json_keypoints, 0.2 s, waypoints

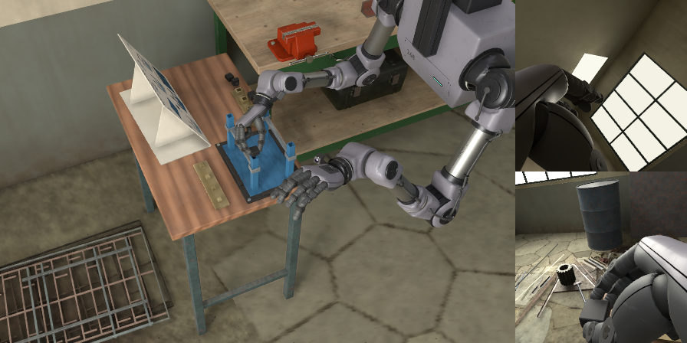R 496 -200 202, 13 69 -71, 99 -8 10, 21, tips 15 29 124, 22 65 125, 5 65 125, -12 43 56, -28 40 51. L 626 257 530, 83 35 -43, -44 -4 -90, 96, tips 15 12 123, 26 -105 124, 5 -106 125, -16 -106 122, -40 -102 103. Base. Camera 1026 931 1569, -28 -58 -76, -90 43 1
{"right": {"points": [480.3, -283.3, 287.2, 475.3, -198.5, 200.0, 516.0, -201.9, 204.0], "thumb": [14.7, 29.1, 123.9], "index": [22.1, 65.2, 125.0], "middle": [5.0, 65.0, 125.0], "ring": [-11.8, 42.8, 56.0], "little": [-27.7, 40.0, 50.6]}, "left": {"points": [526.4, 214.7, 581.6, 600.7, 254.6, 478.4, 652.2, 258.7, 582.2], "thumb": [15.0, 12.0, 123.1], "index": [25.9, -105.4, 124.4], "middle": [5.0, -106.2, 125.3], "ring": [-16.1, -106.3, 121.7], "little": [-39.7, -102.0, 103.2]}, "base": [0.0, 0.0, 0.000]}

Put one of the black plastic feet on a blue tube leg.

{"right": {"points": [479.7, -283.5, 280.8, 482.2, -199.3, 194.4, 508.0, -201.4, 197.0], "thumb": [18.8, 59.8, 111.3], "index": [21.1, 49.4, 119.9], "middle": [5.0, 48.3, 117.8], "ring": [-11.7, 42.9, 56.0], "little": [-27.5, 40.1, 50.5]}, "left": {"points": [526.6, 215.1, 581.9, 600.9, 255.0, 478.7, 652.4, 259.1, 582.5]}}
